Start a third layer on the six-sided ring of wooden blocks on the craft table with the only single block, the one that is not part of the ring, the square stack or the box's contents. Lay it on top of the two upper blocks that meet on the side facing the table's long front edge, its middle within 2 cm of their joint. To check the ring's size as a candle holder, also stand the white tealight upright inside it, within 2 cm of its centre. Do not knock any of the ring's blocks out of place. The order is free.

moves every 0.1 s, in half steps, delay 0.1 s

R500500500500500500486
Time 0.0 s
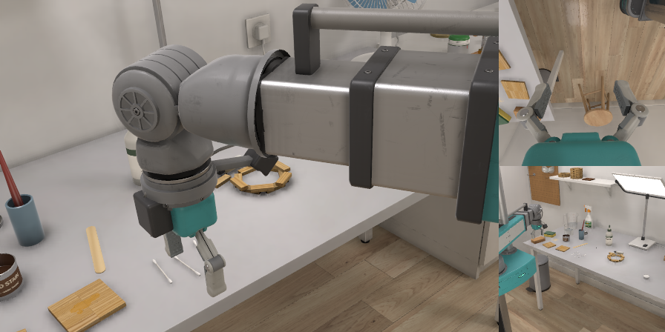C529 R477587360500600501559501419070e499538349

R508500514
R520500535
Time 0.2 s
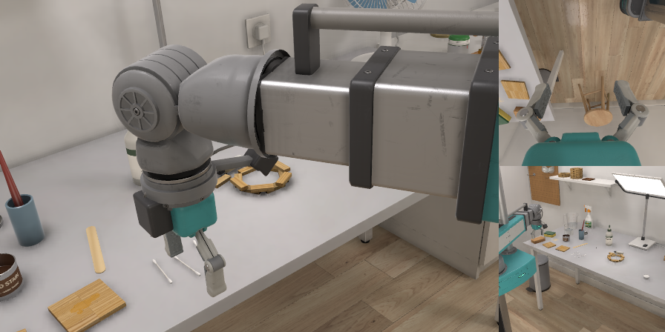C529 R477587360500600501559501419069e499538349

R534500560
R547500581
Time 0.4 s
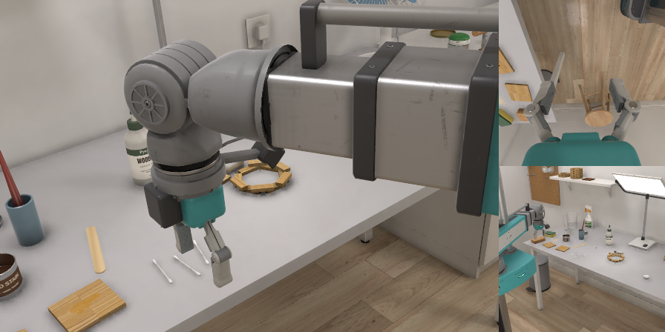C529 R480587365500600501559501419058e500538352

R554500593
R554500595
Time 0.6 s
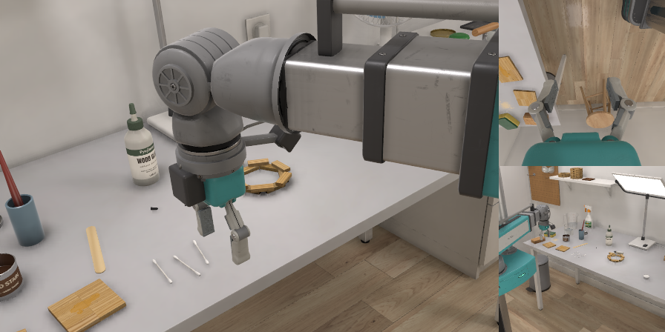C529 R485587374500600501559501419056e505538359

R552500595
R552500595
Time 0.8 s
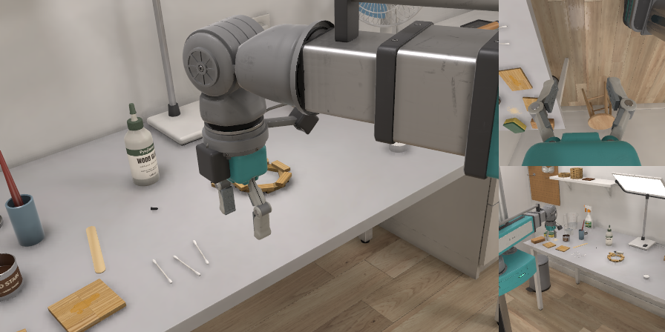C529 R491587384500600500559500419056e509538368

R554500595
R554500595
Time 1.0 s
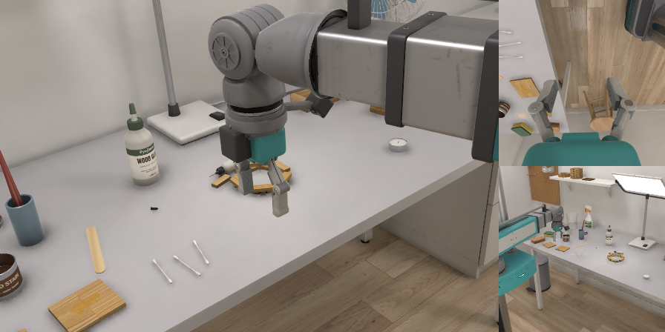C529 R497587395500600500559500419056e514538376

R554500595
R552500595
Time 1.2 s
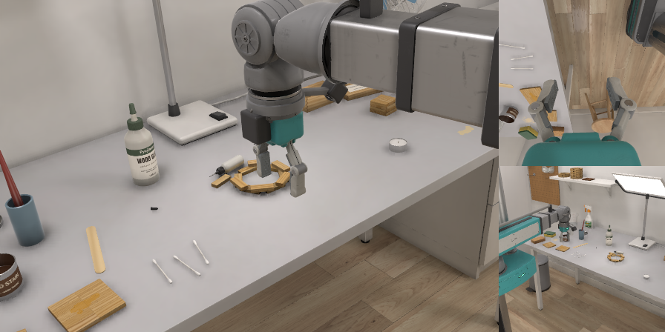C529 R503587405500600500559500419056e518538385

R552500595
R552500595
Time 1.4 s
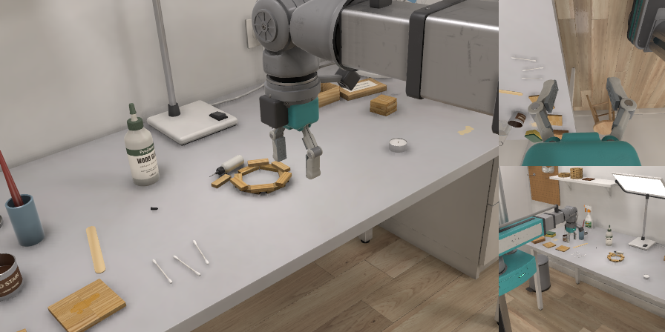C529 R508587415500600500559500419056e523538394

R554500595
R554500595
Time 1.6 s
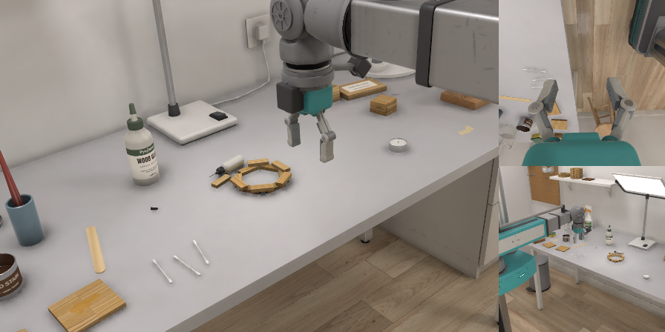C529 R514587425500600500559500419056e527538403

R554500595
R552500595
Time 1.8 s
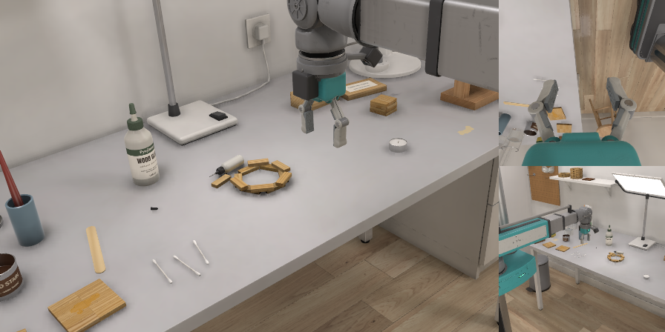C529 R520587435500600500559500419056e532538412

R552500594
R554500593
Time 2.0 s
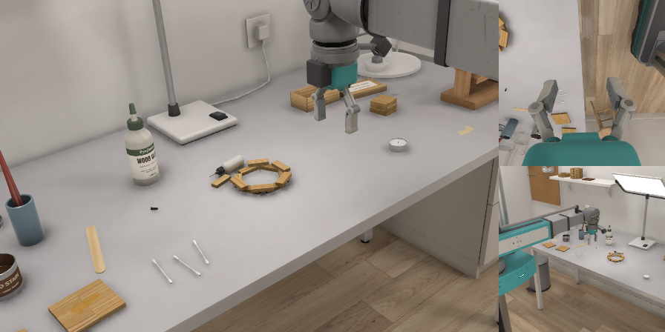C529 R526587445500600500559500419056e536538422

R554500593
R554500595
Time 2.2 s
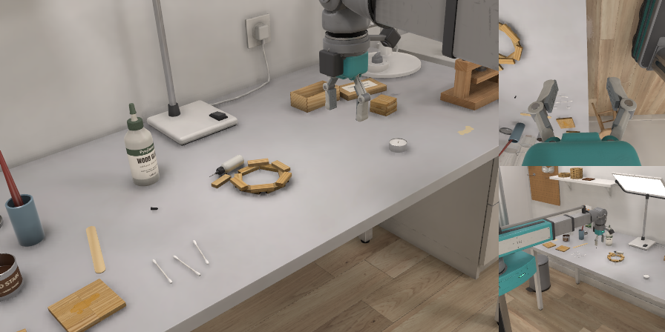C529 R531587455500600500559500419056e541538431

R552500595
R552500594
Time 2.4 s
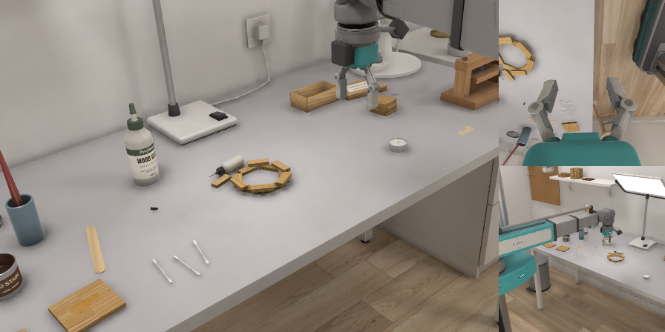C529 R537587466500600500559500419056e545538441

R554500593503500501500
R554500593
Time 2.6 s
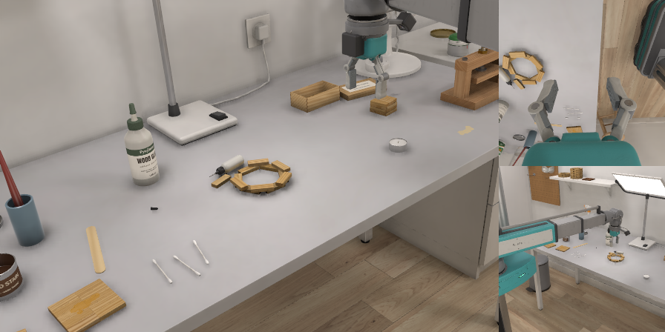C529 R543587476500600500559500419056e550538451

R554500593
R554500595
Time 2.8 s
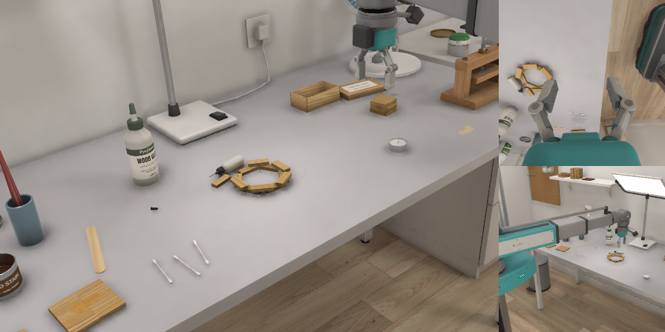C529 R549587486500600501559501419056e555538460

R554500595
R554500595
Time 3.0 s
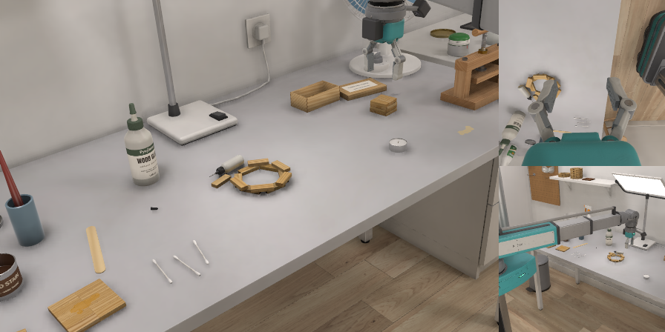C529 R554587496500600501559501419056e560538470

R551500592
R549500586
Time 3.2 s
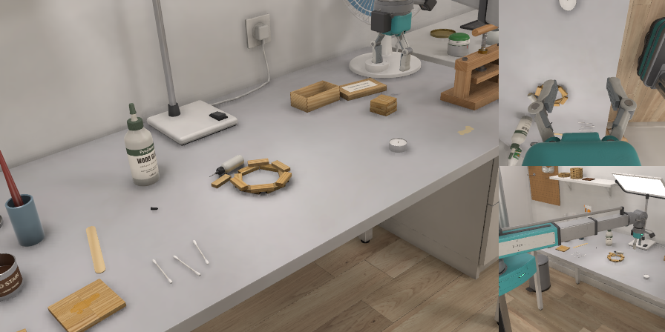C529 R560587506500600501559501419056e565538480

R542500574
R533500556
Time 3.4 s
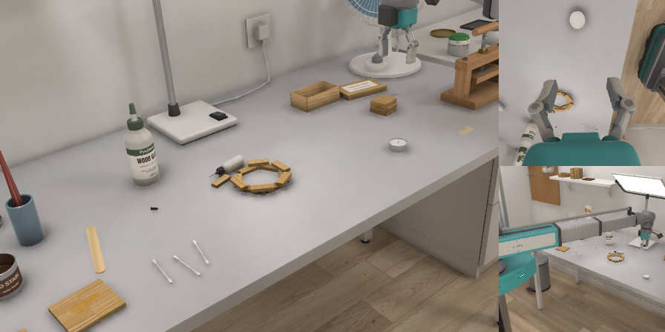C529 R565587515500600501559501419056e569538489

R519500531
R507500512
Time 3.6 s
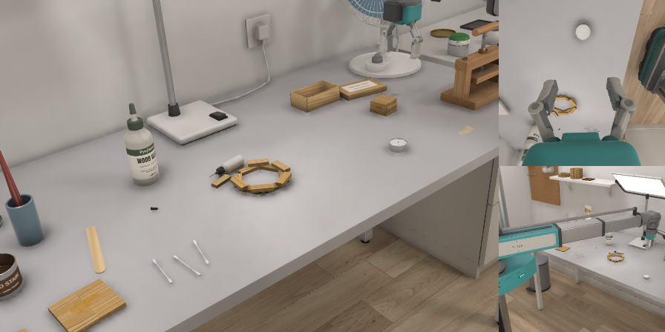C529 R568587520500600501559501419056e572538495

hold
hold
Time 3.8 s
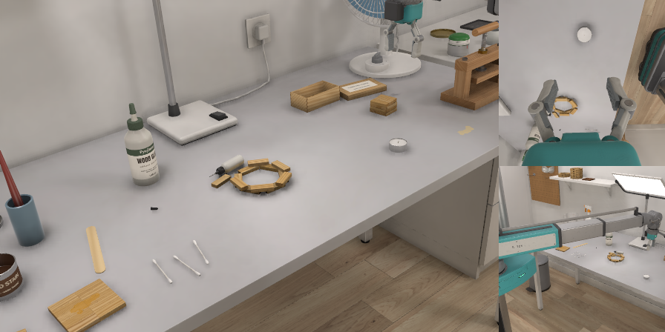C529 R569587521500600501559501419056e573538497

hold
R500506500e500508500
R500518500e500518500
R500532500e500532500
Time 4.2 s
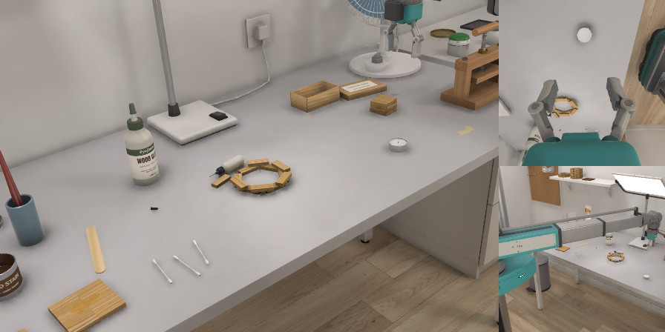C529 R569587521500600501559501419056e573539497

R500544500e500540500
R500552500e500544500
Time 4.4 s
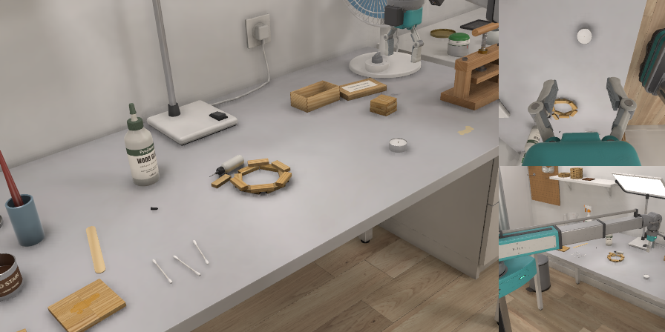C529 R569591521500600501559501419056e573542497

R500558500e500546500
R500558500e500544500
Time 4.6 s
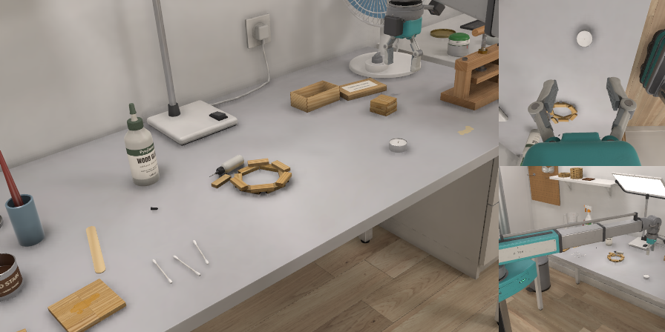C529 R569596521500600501559501419056e573547497

R500558500e500544500
R500558500e500544500
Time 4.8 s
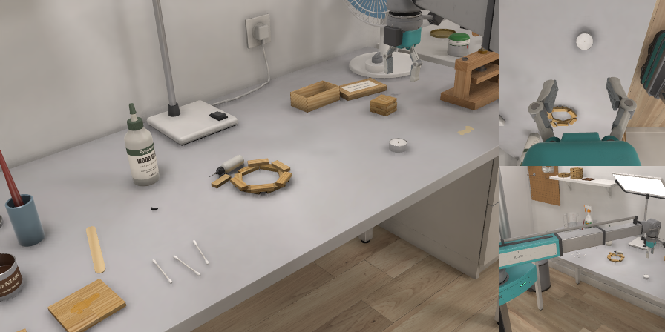C529 R569601521500600501559501419056e573552497

R500558500e500544500
R500558500e500544500
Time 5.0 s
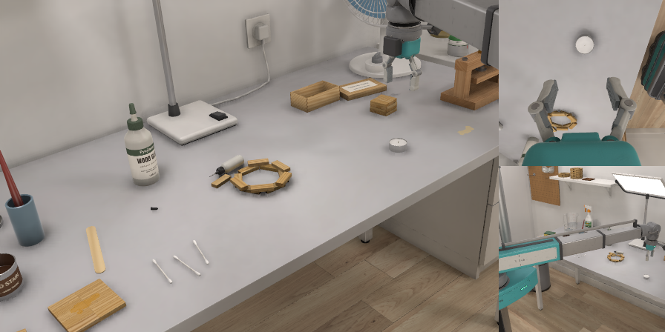C529 R569606521500600501559501419056e573557497

R500558500e500544500
R500558500e500544500
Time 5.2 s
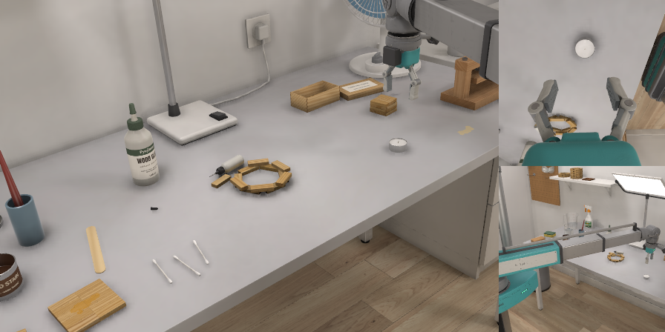C529 R569611521500600501559501419056e573562497

R500556500e500544500
R500556500e500544500
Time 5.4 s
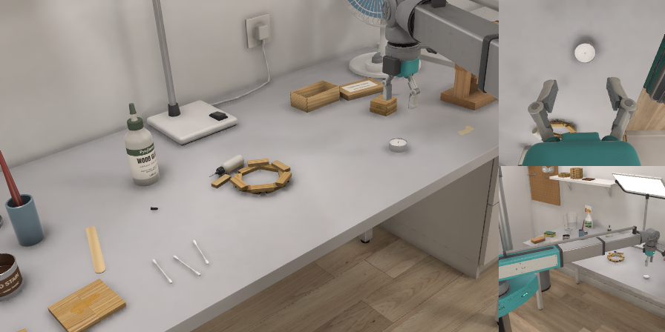C529 R569616521500600501559501419056e573567497

R500556500e500544500
R500552500e500544500
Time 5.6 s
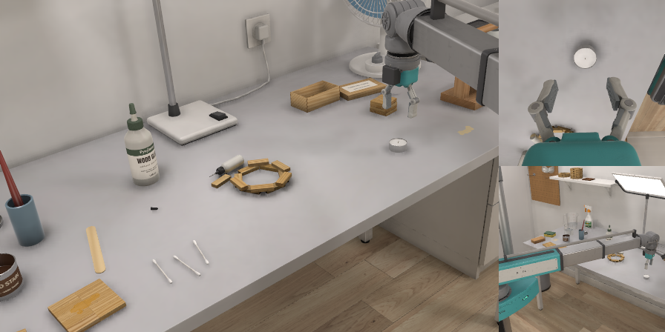C529 R569621521500600501559501419056e573572497

R500544500e500544500
R501530497e500530500
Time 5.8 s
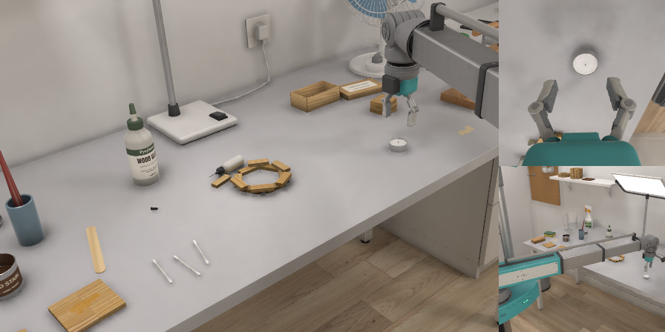C529 R569626521500600501559501419056e573577497

hold
R500498500
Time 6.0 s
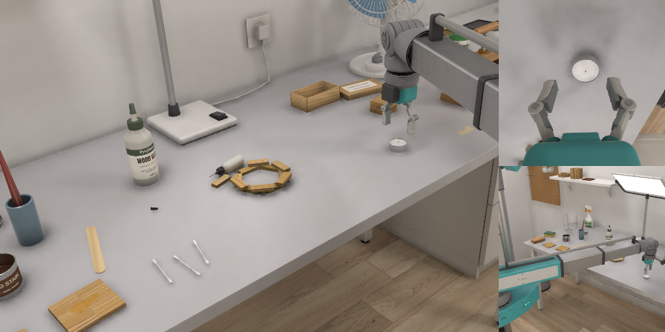C529 R569630521500600501559501419056e573581497

hold
hold
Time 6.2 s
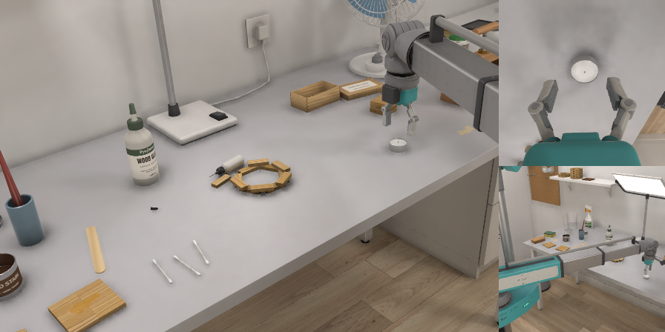C529 R569629521500600501559501419056e573581497

hold
R500500494
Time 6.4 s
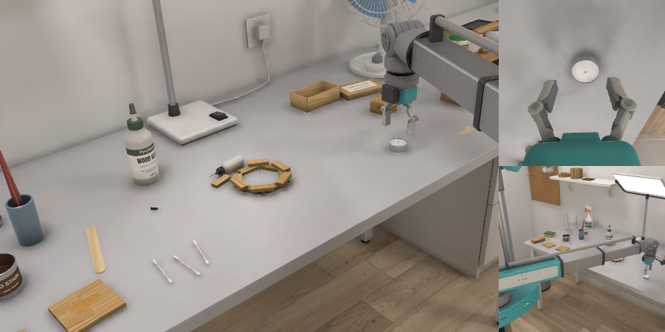C529 R569629521500600501559501419056e573581497

R497500488
R498500490
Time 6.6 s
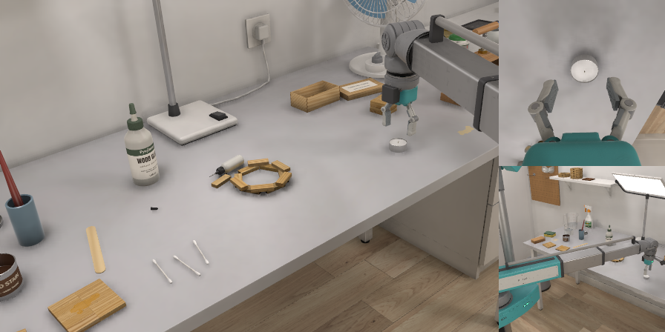C529 R569629520500600501559501419056e573581496

hold
hold
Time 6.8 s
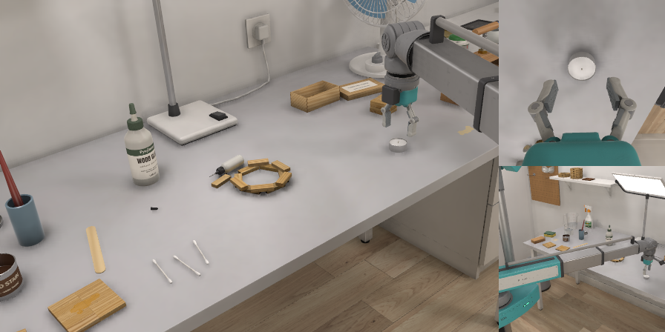C529 R568629520500600501559501419056e573581495

hold
R500510500e501510502
R500526500e500526500
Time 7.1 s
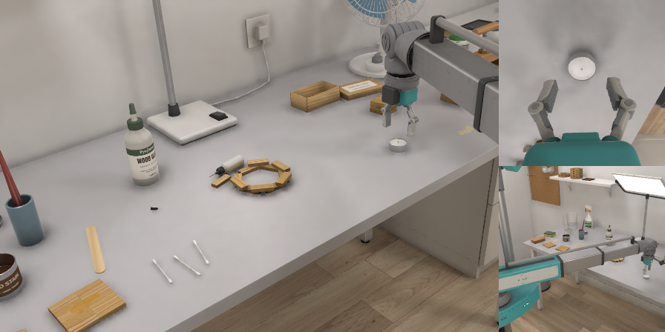C529 R568629520500600501559501419056e573581495

R500540500e500540500
R500540500e500540500
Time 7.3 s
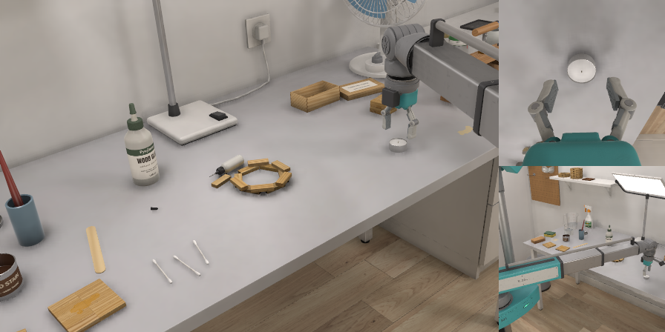C529 R568632520500600501559501419056e573583495

R500528500e500530500
R500512500e498512501
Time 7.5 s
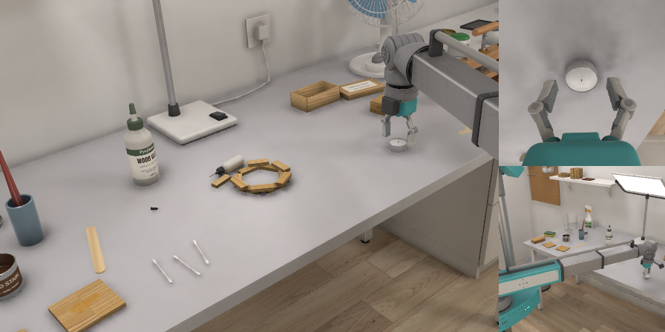C529 R568636520500600501559501419056e573588495

hold
hold
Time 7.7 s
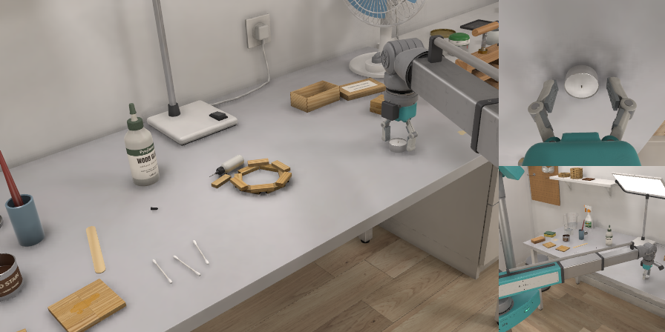C529 R568638520500600501559501419056e573589495

R500498500500500500477
hold
R500500500
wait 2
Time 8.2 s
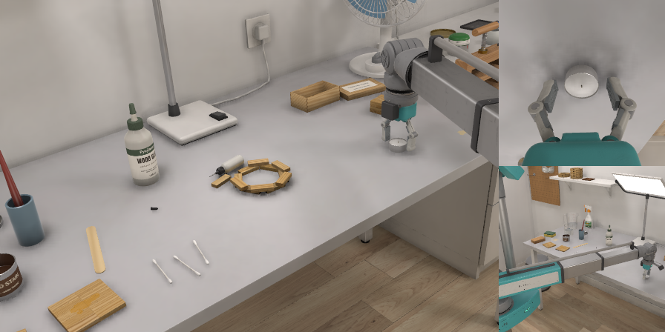C529 R568638520500600501559501419056e573589495

hold
hold
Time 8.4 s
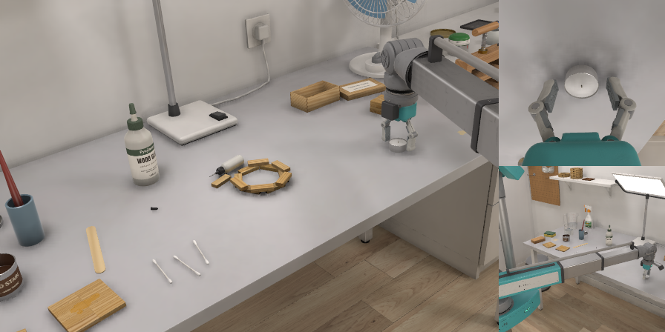C529 R568638520500600501559501419054e573589495

hold
hold
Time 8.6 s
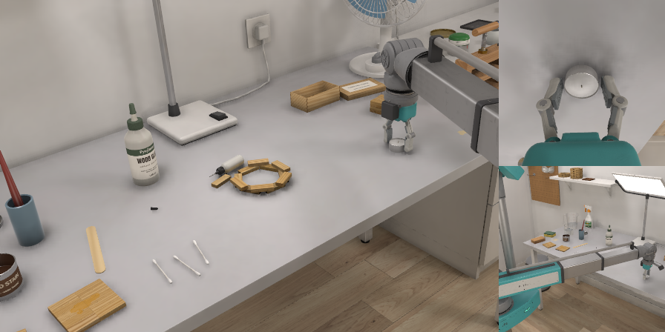C529 R568638520500600501559501419040e573589495

hold
hold
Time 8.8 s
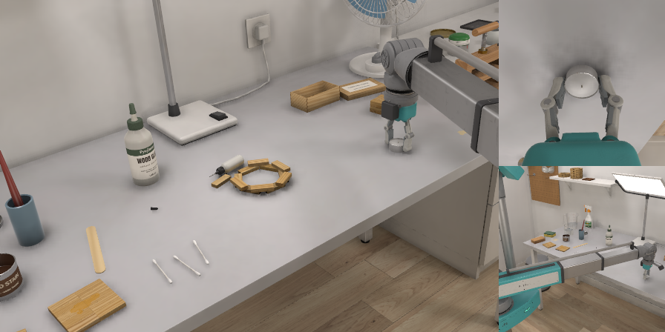C529 R568638520500600501559501419037e573589495

R500500500500500500491
hold
hold
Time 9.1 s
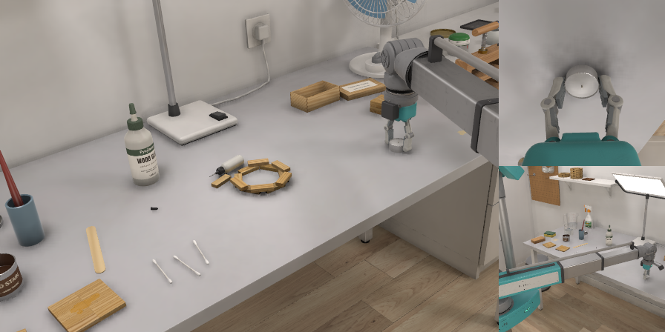C529 R568638520500600501559501419037e573589495

hold
hold
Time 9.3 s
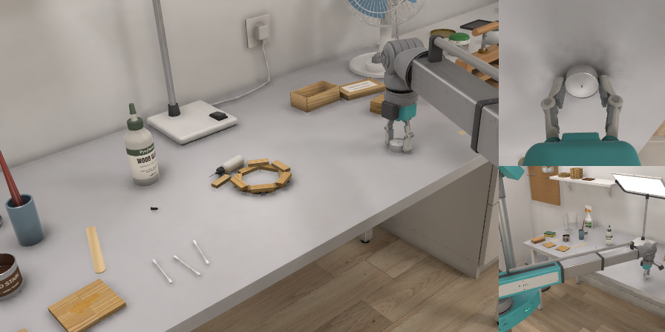C529 R568638520500600501559501419037e573589495

R500498500
R500488500e500488500
R500472500e500474500
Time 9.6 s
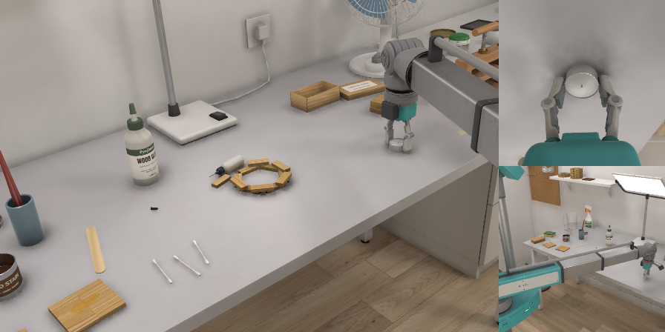C529 R568638520500600501559501419037e573589495

R500462500e500462500
R500464500e500466500
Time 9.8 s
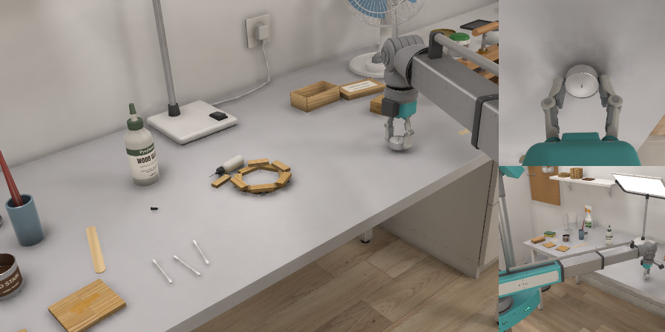C529 R568635520500600501559501419037e573586495

R500478500e500478500
hold
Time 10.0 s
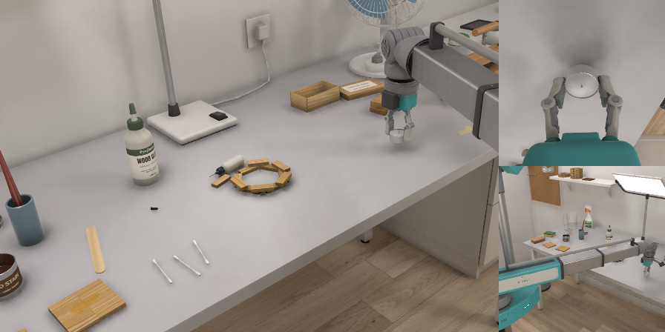C529 R568631520500600501559501419037e573583495

hold
hold
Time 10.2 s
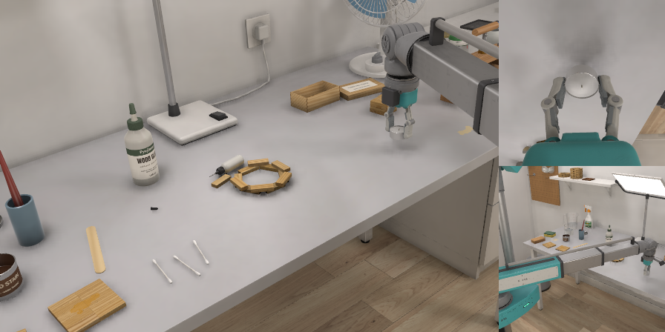C529 R568630520500600501559501419037e573581495

hold
R476500492500498500500
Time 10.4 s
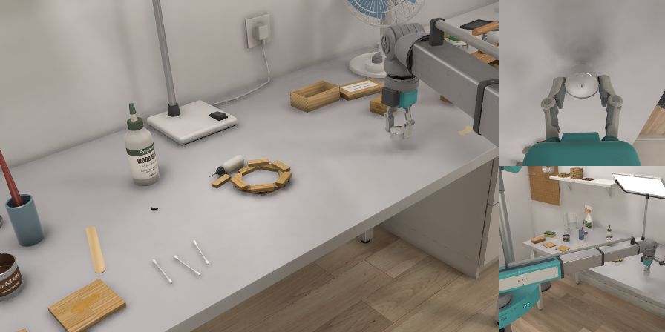C529 R568630520500600501559501419037e573582495

R449500486500494500500
R422500477500490500500
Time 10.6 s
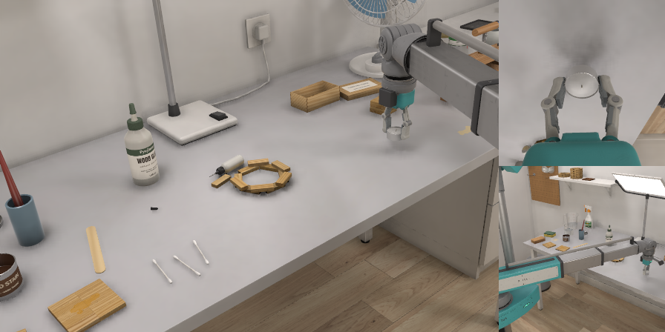C529 R565631519500600501560501420037e571582495

R408500474500488500500
R397500472500486500500
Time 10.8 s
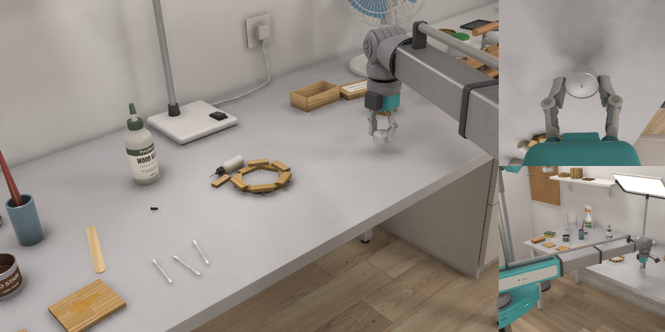C529 R556630516500600501563501422037e564582493

R395500473500486500500
R397500472498486501500
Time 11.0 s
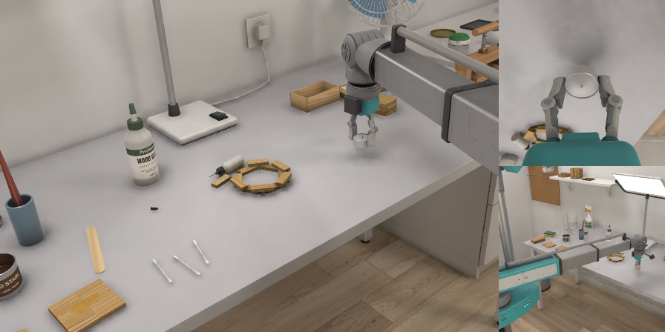C529 R545630513500600501567501426037e554582490

R397500472498488501500
R397500472501488502500
